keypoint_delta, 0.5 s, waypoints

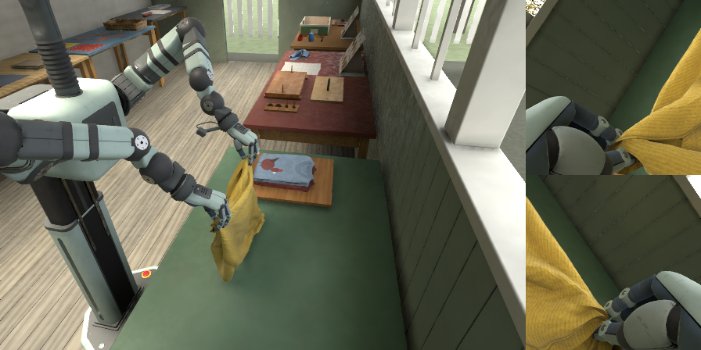R -117 548 585, 13 99 -1, 99 -13 -6, 0, tips 12 35 105, 18 49 106, 3 47 108, -10 38 103. L -54 537 839, 12 99 -5, -89 13 43, 0, tips 15 -33 104, 18 -46 106, 3 -41 106, -10 -38 102. Base. Camera 1610, -1 58 82, 100 2 0

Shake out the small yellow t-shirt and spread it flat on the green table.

R486560420496500501487503501t506539476i498477488m501483490r500500500 L484563420490501504489503502t503464478i497525487m502512493r500500500
